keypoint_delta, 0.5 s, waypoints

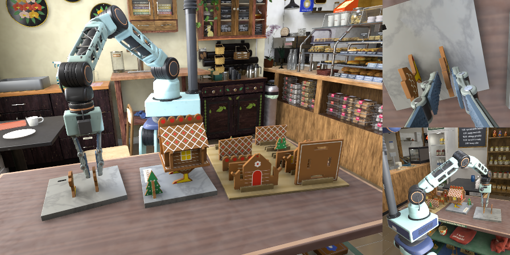R -308 342 674, 0 100 0, 92 0 39, 22. Base. Camera 427, -1 31 95, 100 4 0

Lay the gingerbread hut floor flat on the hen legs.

R525445494504500503506498497
